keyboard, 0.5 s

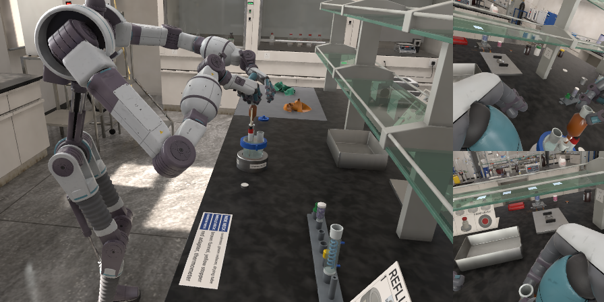R 125 412 1547, 32 76 56, 88 -2 -48, 4, tips 21 41 153, 24 76 155, 9 56 78. L 144 427 1710, -32 65 -69, -90 1 43, 119, tips 21 14 152, 30 -130 154, 6 -130 154. Base. Camera 1512, 1 39 92, 100 -3 0

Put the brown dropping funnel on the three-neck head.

R> f12 x4
